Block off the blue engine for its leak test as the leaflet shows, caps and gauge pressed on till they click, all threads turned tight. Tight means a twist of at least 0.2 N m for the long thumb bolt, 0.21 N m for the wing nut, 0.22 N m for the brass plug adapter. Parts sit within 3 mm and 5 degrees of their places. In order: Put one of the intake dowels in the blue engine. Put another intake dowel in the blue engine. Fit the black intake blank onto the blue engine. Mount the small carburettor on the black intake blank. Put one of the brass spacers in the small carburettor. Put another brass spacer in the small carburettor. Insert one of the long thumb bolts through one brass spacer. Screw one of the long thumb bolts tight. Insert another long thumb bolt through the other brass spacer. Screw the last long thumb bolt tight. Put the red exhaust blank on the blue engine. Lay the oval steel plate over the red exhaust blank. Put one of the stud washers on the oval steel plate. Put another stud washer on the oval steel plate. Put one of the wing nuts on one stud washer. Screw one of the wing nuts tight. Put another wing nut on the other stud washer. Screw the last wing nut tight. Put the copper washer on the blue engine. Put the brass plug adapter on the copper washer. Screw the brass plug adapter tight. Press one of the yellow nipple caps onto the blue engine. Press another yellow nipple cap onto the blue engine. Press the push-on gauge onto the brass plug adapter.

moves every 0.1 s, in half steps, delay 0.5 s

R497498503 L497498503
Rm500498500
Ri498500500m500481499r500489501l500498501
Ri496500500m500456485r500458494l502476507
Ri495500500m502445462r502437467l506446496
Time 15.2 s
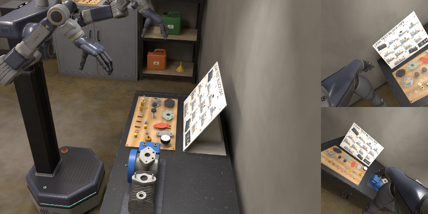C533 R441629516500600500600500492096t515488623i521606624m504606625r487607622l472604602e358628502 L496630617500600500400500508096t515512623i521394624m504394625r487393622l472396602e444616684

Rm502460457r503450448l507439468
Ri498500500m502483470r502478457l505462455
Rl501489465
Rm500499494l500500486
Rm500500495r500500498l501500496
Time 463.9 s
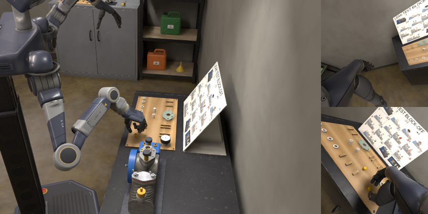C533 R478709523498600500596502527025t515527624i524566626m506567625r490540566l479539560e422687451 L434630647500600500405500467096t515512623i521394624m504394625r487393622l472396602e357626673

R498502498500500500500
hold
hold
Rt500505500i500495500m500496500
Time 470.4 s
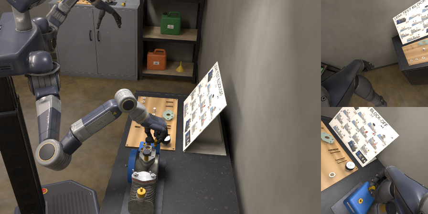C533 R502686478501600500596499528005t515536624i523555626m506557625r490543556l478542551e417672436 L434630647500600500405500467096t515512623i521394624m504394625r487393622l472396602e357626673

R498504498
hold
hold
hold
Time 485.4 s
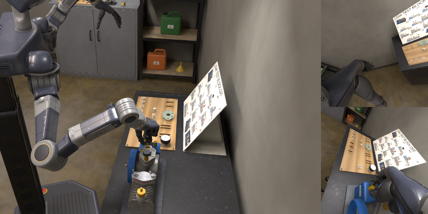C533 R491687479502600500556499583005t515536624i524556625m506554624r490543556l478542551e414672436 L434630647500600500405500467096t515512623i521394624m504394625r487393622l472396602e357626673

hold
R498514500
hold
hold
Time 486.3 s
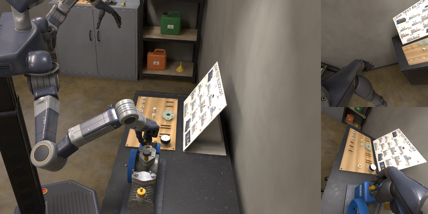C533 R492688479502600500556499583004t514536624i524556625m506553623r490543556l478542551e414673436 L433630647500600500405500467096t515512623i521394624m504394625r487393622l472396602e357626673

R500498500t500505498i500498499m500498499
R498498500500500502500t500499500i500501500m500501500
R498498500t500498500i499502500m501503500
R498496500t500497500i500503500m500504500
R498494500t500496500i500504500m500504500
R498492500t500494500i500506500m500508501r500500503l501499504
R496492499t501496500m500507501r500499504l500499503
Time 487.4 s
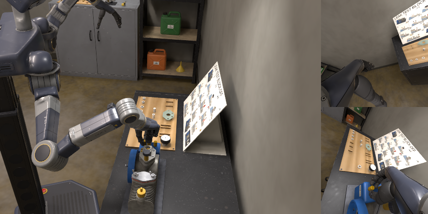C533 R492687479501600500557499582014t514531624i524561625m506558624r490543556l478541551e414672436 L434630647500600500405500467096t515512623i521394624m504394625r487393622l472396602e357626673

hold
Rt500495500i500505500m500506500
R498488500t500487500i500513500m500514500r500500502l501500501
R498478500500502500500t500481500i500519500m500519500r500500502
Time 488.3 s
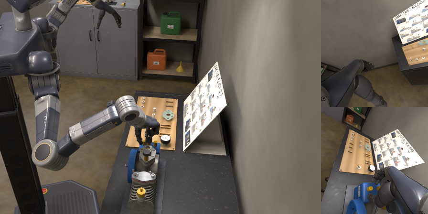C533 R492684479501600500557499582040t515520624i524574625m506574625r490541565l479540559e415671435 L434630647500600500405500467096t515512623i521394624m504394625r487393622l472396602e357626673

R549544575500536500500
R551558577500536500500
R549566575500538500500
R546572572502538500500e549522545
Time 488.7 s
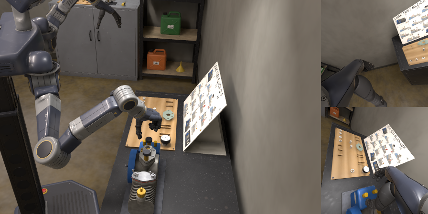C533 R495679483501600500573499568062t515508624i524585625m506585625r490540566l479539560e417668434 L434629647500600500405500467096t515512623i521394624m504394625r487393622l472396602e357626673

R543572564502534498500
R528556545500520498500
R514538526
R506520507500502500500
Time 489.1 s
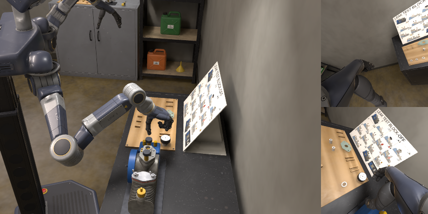C533 R506689499500600500589500546062t515508624i524585625m506585625r490540566l479539560e427669440 L434630647500600500405500467096t515512623i521394624m504394625r487393622l472396602e357626673

R500506500
hold
hold
R498518498
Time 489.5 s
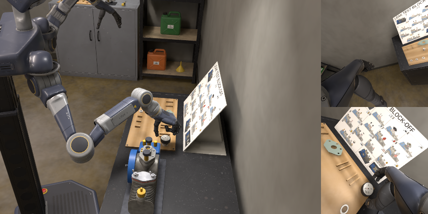C533 R514702511500600500596500528062t515508624i524585625m506585625r490540566l479539560e436674449 L434630647500600500405500467096t515512623i521394624m504394625r487393622l472396602e356626673

R498534498
R498530498
R498514498
R498506498
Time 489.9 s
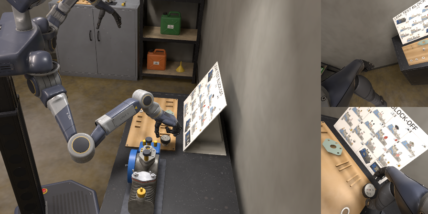C533 R514704512500600500596500527062t515508624i524585625m506585625r490540566l479539560e437675450 L434630647500600500405500467096t515512623i521394624m504394625r487393622l472396602e356626673

hold
hold
hold
Rt500506500i500494500m500495500
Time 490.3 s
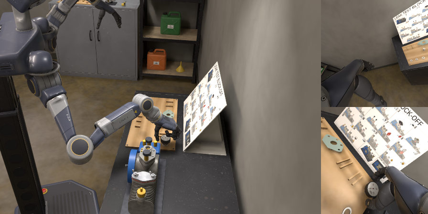C533 R514709512500600500596500527062t515508624i524585625m506585625r490540566l479539560e435678451 L434630647500600500405500467096t515512623i521394624m504394625r487393622l472396602e356626673

hold
Rt500506500i500495500
Rt500504500i500495500m500496500
Rt500504500i500495500m500496500
Rt500504500i500495500m500496500
Rt500499500i500495500m500496500
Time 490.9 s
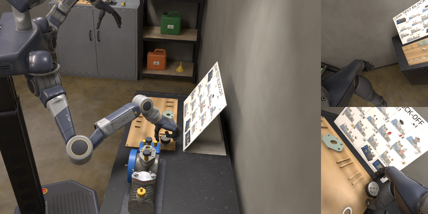C533 R514710512500600500596500527060t515509624i524584625m506584625r490540566l479539560e434679451 L434630647500600500405500467096t515512623i521394624m504394625r487393622l472396602e356626673

Ri500495500m500496500
Ri499500500m500496500
Rm500496500
Rm500496500
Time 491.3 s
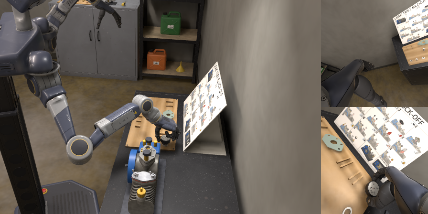C533 R514710512500600500596500527047t515516624i524576625m506578625r490540566l479539560e434678451 L434630647500600500405500467096t515512623i521394624m504394625r487393622l472396602e356626673

Rt500505500i500497500m500499500l500500499
Rt501512499i500494499m500497499r500501498l500501498
Rt501518498i500491499m500494498r500500497l501500497
Rt501518497i499492498m500492497r500500497l501501497
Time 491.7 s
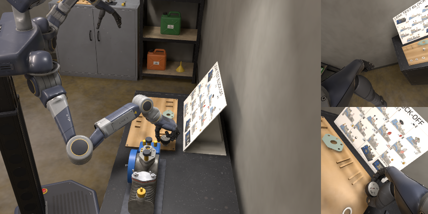C533 R514710512500600500596500527043t515514624i524572625m506573625r490540566l479539560e434678451 L434630647500600500405500467096t515512623i521394624m504394625r487393622l472396602e356626673

Rt501518496i499490498m500490497r500500497
Rr500500497l501500498
Rr500500497l500500498
Rt501518497r500500497l500500498
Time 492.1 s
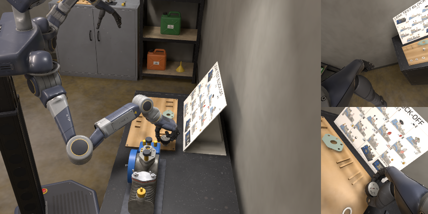C533 R514710512500600500596500527041t515516624i523572625m506572625r490540565l478539559e434678451 L434630647500600500405500467096t515512623i521394624m504394625r487393622l472396602e356626673

R498494500
R498486500r500501497l500501498
R498476498e509484494
R498468498
R497446495t501519497r499501499l500501498
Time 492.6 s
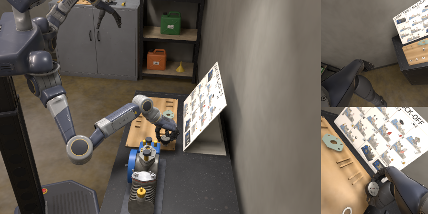C533 R514710512500600500596500527039t515517624i524571625m506571625r490540561l479540555e434679451 L434630647500600500405500467096t515512623i521394624m504394625r487393622l472396602e356626673

R496414491
R493396477e521448481
R490396461r500502499e511444473
R486406444e496452470
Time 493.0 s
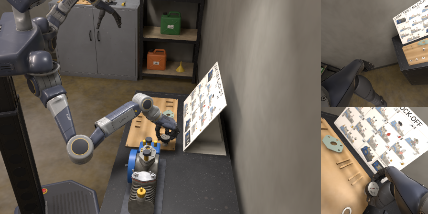C533 R514708512500600500596500527039t515517624i524570625m506571625r491541557l479541553e435677451 L434630647500600500405500467096t515512623i521394624m504394625r487393622l472396602e356626673

R483416430e483462467
R480428418500500500500e472470465
R478440409e464476465
R477450403e458482466
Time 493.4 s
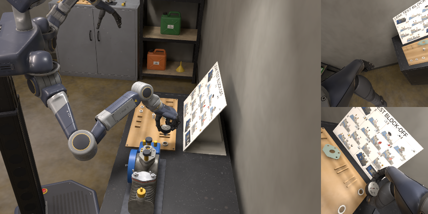C533 R514691509500600500596500527039t515517624i524570625m506571625r490542556l478542551e439669448 L434630647500600500405500467096t515512623i521394624m504394625r487393622l472396602e356626673

R476460399e457488470
R476468397e455490473
R475474395
R475480393
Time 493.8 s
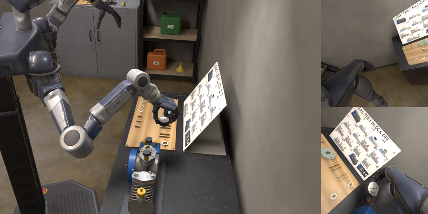C533 R510673495500600500596500527039t515517624i524570625m506571625r490543556l478542551e435660441 L434630647500600500405500467096t515512623i521394624m504394625r487393622l472396602e356626673

R475486393
R475492393e458496485
R474498391e460494486
R474502391e465496489
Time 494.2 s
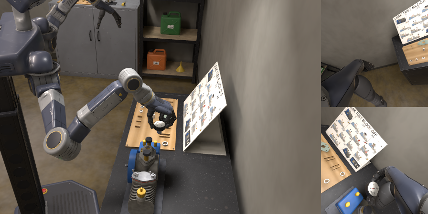C533 R506664473500600500596500527039t515517624i524570625m506571625r490543556l478542551e425658434 L434630647500600500406500467096t515512623i521394624m504394625r487393622l472396602e356626673

R475508393e472496492
R475516395
R476526397
R478530419
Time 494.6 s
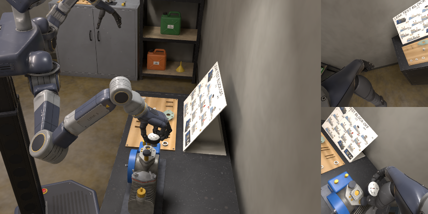C533 R500661450500600500596500527039t515517624i524570625m506571625r490543556l478542551e416657430 L434630647500600500405500467096t515512623i521394624m504394625r487393622l472396602e357626673

R485528450
R493520479
R497508495
hold
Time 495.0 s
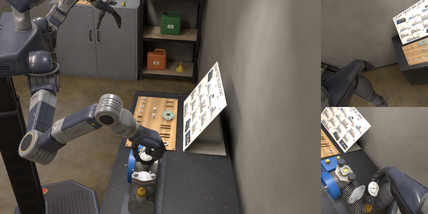C533 R495663426500600500596500527039t515517624i524570625m506571625r490543556l478542551e410656428 L434630647500600500405500467096t515512623i521394624m504394625r487393622l472396602e357626673

hold
hold
hold
R498504502
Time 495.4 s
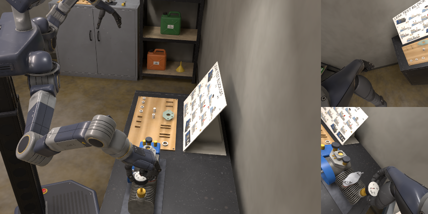C533 R492670413500600501596500527039t515517624i524570625m506571625r490543556l478542551e408658428 L434629647500600500405500467096t515512623i521394624m504394625r487393622l472396602e357626673

R499510504
R498510502
R498506500
hold
hold
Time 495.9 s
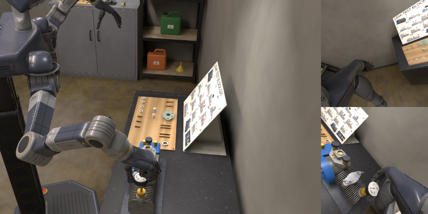C533 R492670413500600500596500527039t515517624i524570625m506571625r490543556l478542551e408658428 L434630647500600500405500467096t515512623i521394624m504394625r487393622l472396602e357626673

Rt502519497
R497498503
hold
hold
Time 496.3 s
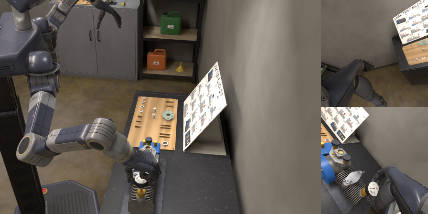C533 R493672414500600500596500527039t515517624i524570625m506571625r490543556l478542551e407660429 L434630647500600500405500467096t515512623i521394624m504394625r487393622l472396602e357626673

R498498500500500498500
R498500500
R498500500
R498500500
R498502500
hold
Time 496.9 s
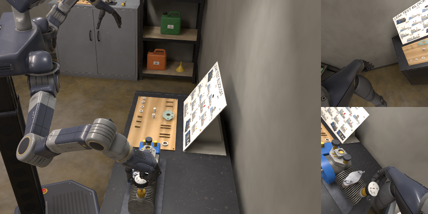C533 R493672414500600500596500527039t515517625i524570625m506571625r490543556l478542551e407660429 L434630647500600500405500467096t515512623i521394624m504394625r487393622l472396602e357626673

R496502501
R496504501
hold
R498500502
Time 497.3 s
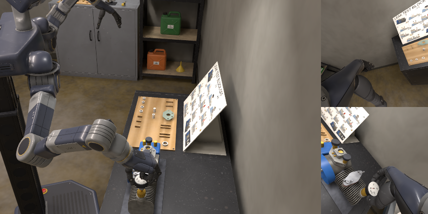C533 R493673414501600500596499527039t515517625i524570625m506571625r490543556l478542551e407660429 L434630647500600500405500467096t515512623i521394624m504394625r487393622l472396602e357626673

R498502502
hold
R498502500
hold
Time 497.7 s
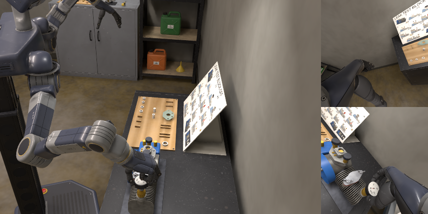C533 R493674414501600500596499527039t516517625i524570625m506571625r490543556l478542551e407661429 L434630647500600500405500467096t515512623i521394624m504394625r487393622l472396602e357626673

R498502500
hold
R496502501
hold
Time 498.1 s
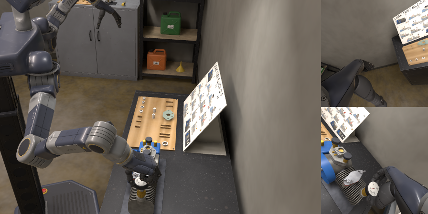C533 R493675414501600500596499527039t516517625i524570625m506571625r490543556l478542551e407661429 L434630647500600500405500467096t515512623i521394624m504394625r487393622l472396602e357626673

R498502500
hold
R498500500
hold
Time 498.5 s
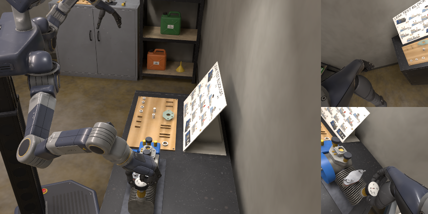C533 R493675414501600500596499527039t516517625i524570625m506571625r490543556l478542551e407662429 L434630647500600500405500467096t515512623i521394624m504394625r487393622l472396602e357626673

hold
R498504500t502527493i498488497m499488496
R498510500t502530492i498486497m499487496
R496512501t503531492i498485497m500486496
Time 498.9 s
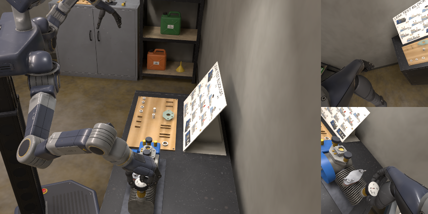C533 R493676414501600500596499527039t516517625i524570625m506571625r490543556l478542551e407662429 L434630647500600500405500467096t515512623i521394624m504394625r487393622l472396602e357626673

R498514500
R500516500t503530492i498485496m500485495
R498518500
R498520498
hold
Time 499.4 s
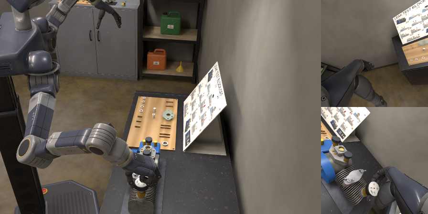C533 R493676414501600500596499527038t515518624i523570625m506571625r490543556l478542551e407663430 L433630647500600500405500467096t515512623i521394624m504394625r487393622l472396602e357626673

R498520498
hold
R500522498
hold
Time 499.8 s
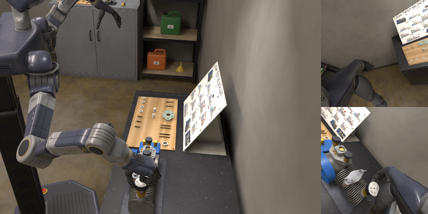C533 R493676414502600499596499527038t515517624i523570625m506571625r490543556l478542551e407663430 L433630647500600500405500467096t515512623i521394624m504394625r487393622l472396602e357626673

hold
hold
R500502498t502524495i499489497m500490497
R498500498t500508499i500496499m500496499
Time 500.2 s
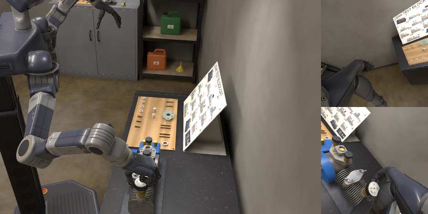C533 R493677414502600499596499527038t515517624i523570625m506570625r490543556l478542551e407663430 L433630647500600500405500467096t515512623i521394624m504394625r487393622l472396602e357626673

Rt500499500i500501500m500501500
R496500501t500498500i500502500m500502500
R496496501t500498500i499503500m500503500
R498494498t500497500i500504500m500504500
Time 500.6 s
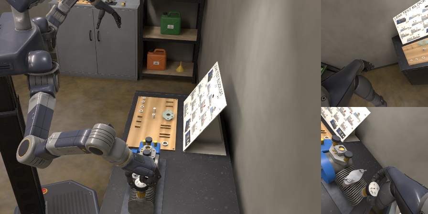C533 R493677414501600499596499527038t515517624i523570625m506570625r490543556l478542551e407663430 L433630647500600500405500467096t515512623i521394624m504394625r487393622l472396602e357626673

R498492498t500494500i500510500m500509500r500498504l500499504
R498490500t500497500l500499503
Rt500499500r500498507l501498505
Rt500501500r500500504l500499503
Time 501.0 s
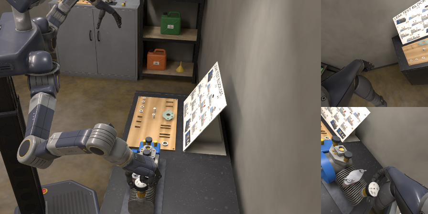C533 R493677414501600500596499527043t515514624i523572625m506572625r490543556l478542551e407663430 L434630647500600500405500467096t515512623i521394624m504394625r487393622l472396602e357626673

R496498501t500501500i501501500r500500504l500500503
Rt500501500r500500502l500500503
Rr500500502l501500502
hold
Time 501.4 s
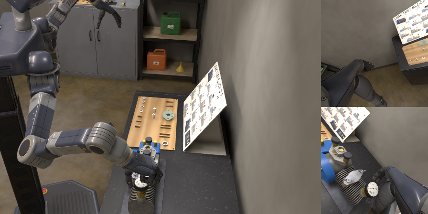C533 R493675414501600500596499527057t515510624i523581625m506581625r490541559l478540554e407662429 L434629647500600500405500467096t515512623i521394624m504394625r487393622l472396602e357626673

R498488500t500492500i500508500m500509500r500499501l500500501
R498472500t500483500i500517500m500517500r500499501
R490448502500502500500
R476422503500506500500m500509500
R454412504500510500500e476458485
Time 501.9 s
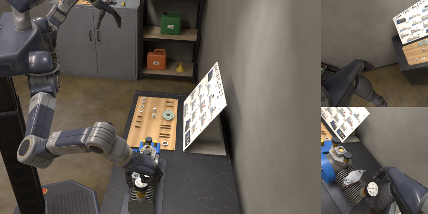C533 R493675414501600500596499527056t515511624i524582625m506582625r490541565l479539558e407662429 L434630647500600500405500467096t515512623i521394624m504394625r487393622l472396602e357626673

R429424505500512500500
R411444505500512500500
R401460505500512500500
R407470506500512502500e460518503
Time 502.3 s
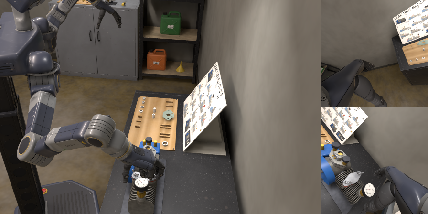C533 R492667414501600500597499526088t515495625i524598625m506598625r490540566l478539559e408659429 L434630647500600500405500467096t515512623i521394624m504394625r487393622l472396602e357626673

R425478504502512502500e487526507
R453488502502508502500e503520505
R480496500e505510503
hold
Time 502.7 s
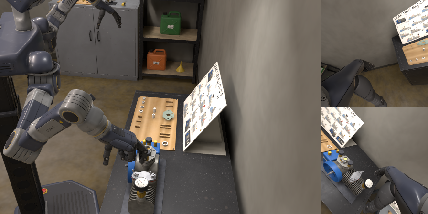C533 R476652415501600499598499517091t515494624i524599625m506599625r490540566l478539559e400653426 L434630647500600500405500467096t515512623i521394624m504394625r487393622l472396602e357626673

R498500500500500500500
hold
hold
hold
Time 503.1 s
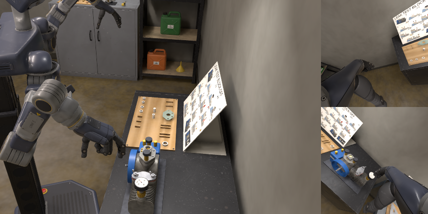C533 R463648415501600500599499510091t515494624i524599625m506599625r490540566l478539559e394658427 L434630647500600500406500467096t515512623i521394624m504394625r487393622l472396602e357626673

hold
hold
hold
hold
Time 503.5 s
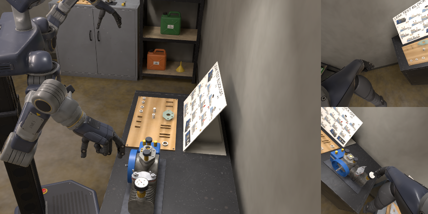C533 R463648415501600500599499510091t515494624i524599625m506599625r490540566l478539559e395658427 L434630647500600500405500467096t515512623i521394624m504394625r487393622l472396602e357626673

hold
hold
hold
hold
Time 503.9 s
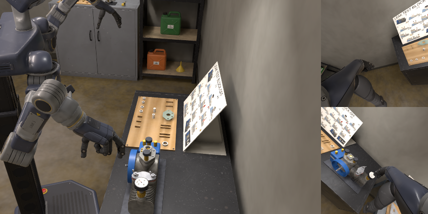C533 R463648415501600500599499510091t515494624i524599625m506599625r490540566l478539559e395658427 L434630647500600500405500467096t515512623i521394624m504394625r487393622l472396602e357626673

hold
hold
